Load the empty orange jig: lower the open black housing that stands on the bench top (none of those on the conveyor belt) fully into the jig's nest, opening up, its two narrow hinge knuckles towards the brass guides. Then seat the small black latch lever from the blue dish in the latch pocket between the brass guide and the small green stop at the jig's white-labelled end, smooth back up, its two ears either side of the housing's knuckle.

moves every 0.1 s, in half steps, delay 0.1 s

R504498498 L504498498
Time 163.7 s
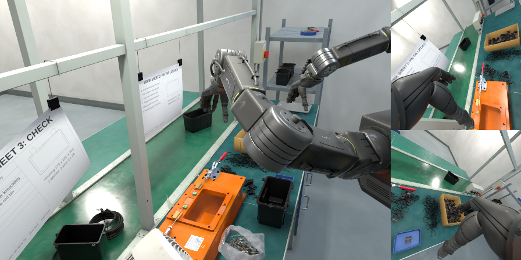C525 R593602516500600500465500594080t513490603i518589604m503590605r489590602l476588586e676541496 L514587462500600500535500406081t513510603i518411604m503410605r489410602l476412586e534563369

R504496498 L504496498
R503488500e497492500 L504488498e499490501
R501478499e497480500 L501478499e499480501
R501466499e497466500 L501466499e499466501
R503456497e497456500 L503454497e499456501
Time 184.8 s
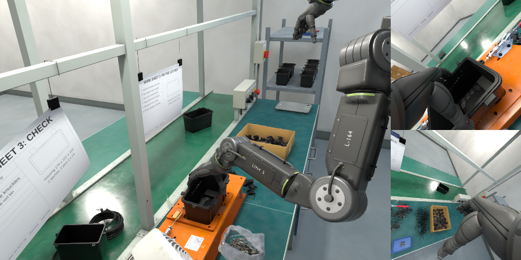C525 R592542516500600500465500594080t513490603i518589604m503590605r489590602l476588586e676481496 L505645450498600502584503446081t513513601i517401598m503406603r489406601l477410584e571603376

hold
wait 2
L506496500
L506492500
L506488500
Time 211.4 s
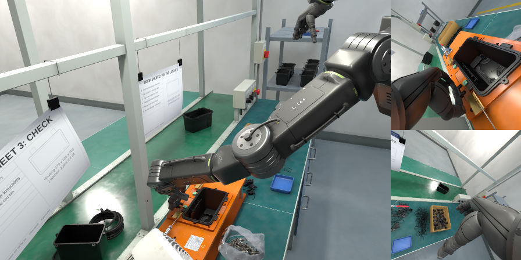C525 R593541516500600500465500594080t513490603i518589604m503590605r489590602l476588586e676481496 L479658446484599507457500410010t514477591i515446592m505462554r492465549l482465544e532582392

L497514503500502503500t498497498
L497516500500502503500
L500512497
L500506494
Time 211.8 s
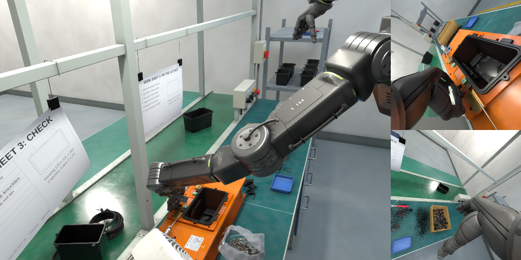C525 R592542517500600500465500594080t513490603i518589604m503590605r489590602l476588586e676481496 L478661446483598508456500410010t513477590i515446592m505462554r492465549l482465544e532583396

L504500493
L507498493
L509496492
L511498494
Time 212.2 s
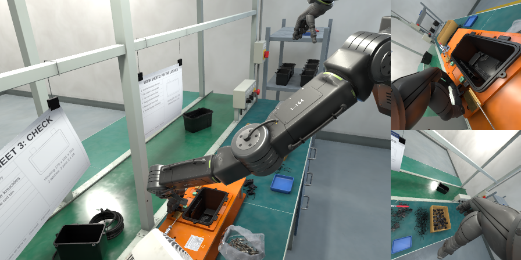C525 R593542517500600500465500594080t513490603i518589604m503590605r489590602l476588586e676481496 L478662446483598508456500410010t513477590i514446592m505462554r492465549l482465544e532583396

L510498498
L508498499
L509498502
L507496504
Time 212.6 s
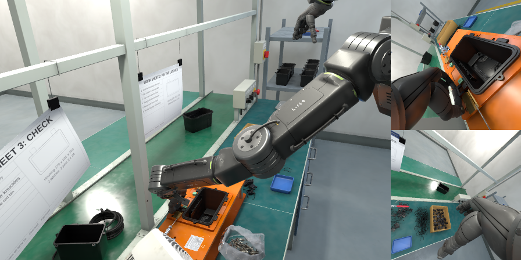C525 R592541516500600500465500594080t513490603i518589604m503590605r489590602l476588586e676481496 L479662445483598508456500410010t513476590i514446592m505462554r492465549l482465544e532583394

L507498501t501498499
L507496498
L507496495
L505496494
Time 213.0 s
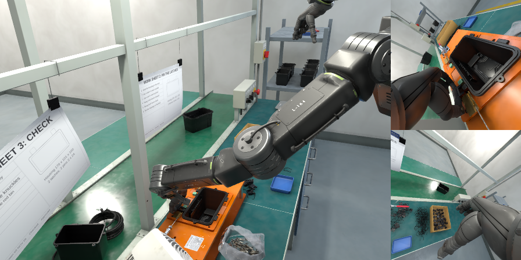C525 R592541516500600500465500594080t513490603i518589604m503590605r489590602l476588586e676481496 L479662446483598508456500410010t513477590i515446592m505462554r492465549l482465544e533584393

L505498494
hold
hold
hold
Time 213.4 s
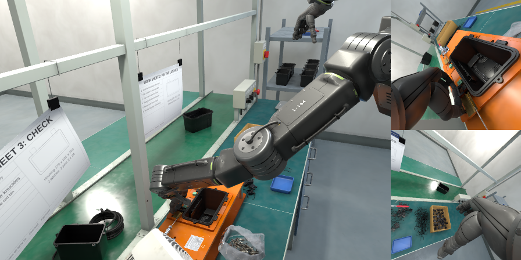C525 R592542517500600500465500594080t513490603i518589604m503590605r489590602l476588586e676481496 L480662445483598508456500410010t512477590i515446592m505462554r492465549l482465544e533583393

L501498499
L499498501t502498499
hold
L499498501i501505498
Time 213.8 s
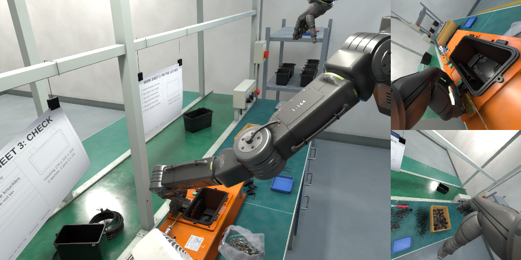C525 R593541516500600500465500594080t513490603i518589604m503590605r489590602l476588586e676481496 L479662445483598508456500410010t514477590i515446592m505462554r492465549l482465544e533584393

L499496499
L498496496
L500496494
L501498493
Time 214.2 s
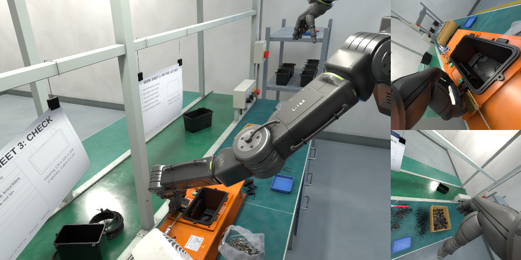C525 R592542517500600500465500594080t513490603i518589604m503590605r489590602l476588586e676481496 L479662445483598508456500410010t514477591i515446592m505462554r492465549l482465544e532584394

L505498494
L507498495i501506497
L508498497t499498499
L510496498
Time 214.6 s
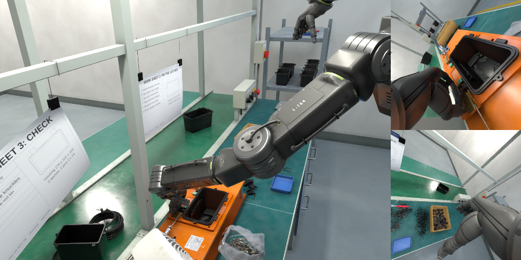C525 R592542517500600500465500594080t513490603i518589604m503590605r489590602l476588586e676481496 L479662445483598508456500410010t514477590i515446592m505462554r492465549l482465544e532584393

hold
hold
hold
hold
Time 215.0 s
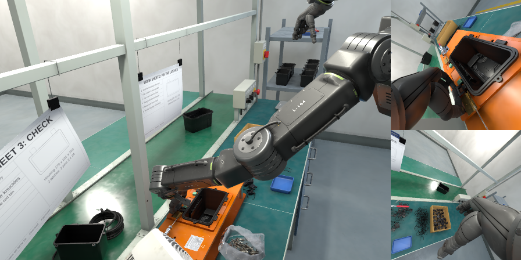C525 R592542517500600500465500594080t513490603i518589604m503590605r489590602l476588586e676481496 L479662445483598508456500410010t513477591i515446592m505462554r492465549l482465544e533583392

L503498497
L499498499
L497498500
hold
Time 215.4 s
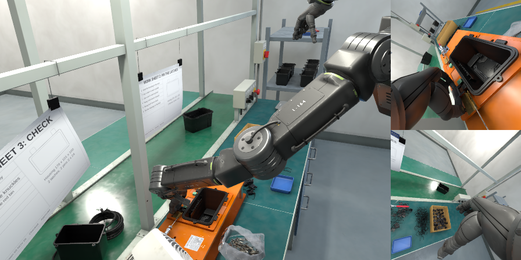C525 R593541517500600500465500594080t513490603i518589604m503590605r489590602l476588586e676481496 L479662445483598508456500410010t514477591i515446592m505462554r492465549l482465544e533584393

L500498503
L503498503
L504496504
L507496504
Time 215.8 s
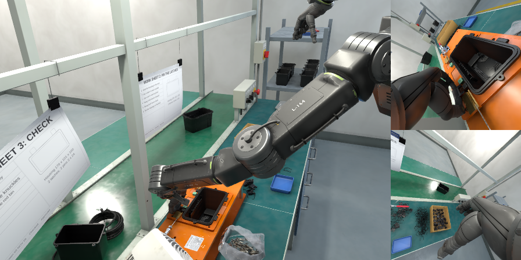C525 R592541516500600500465500594080t513490603i518589604m503590605r489590602l476588586e676481496 L479662445483598508456500410010t514477591i515446592m505462554r492465549l482465544e532584394

L507496501
L508498497
L508498494
L508498494
